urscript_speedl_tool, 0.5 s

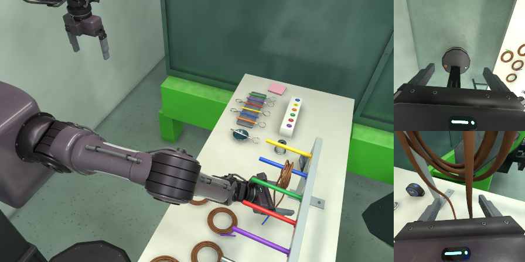R 279 852 549, 91 41 9, 10 0 -100, 86. L -350 530 910, 0 100 0, 92 0 -40, 110. Camera 993, 0 70 71, 100 0 0

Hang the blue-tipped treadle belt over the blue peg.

speedl(in_tool([0.000, 0.000, 0.000, 0.00, -0.01, 0.00]), a=5) # right
rq_move(145) # right
speedl(in_tool([0.000, 0.000, 0.000, 0.00, 0.00, 0.00]), a=5) # left
rq_move(0) # left
